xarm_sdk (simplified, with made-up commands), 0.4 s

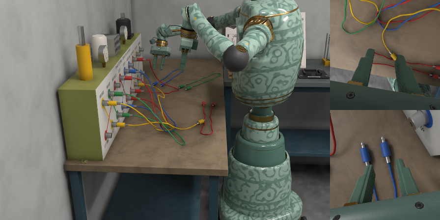R 562 -296 914, 15 41 -90, 94 -34 0, 34. L 371 327 1112, 19 0 -98, 0 -100 0, 34. Base. Camera 249 1916 1586, 12 -91 -39, -99 -11 -3
right.set_servo_cartesian([561.9, -295.8, 914.4, -179.8, -25.7, 69.9])
right.set_gripper_position(259)
left.set_servo_cartesian([371.5, 326.9, 1112.2, -179.7, -10.9, -0.3])
left.set_gripper_position(259)
base.move(0.0, 0.0, 0.0)

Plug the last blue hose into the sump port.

right.set_servo_cartesian([564.0, -290.5, 902.2, -179.8, -25.7, 70.4])
left.set_servo_cartesian([371.4, 326.9, 1112.3, -179.7, -10.9, -0.3])
base.move(0.2, -0.1, 0.0)
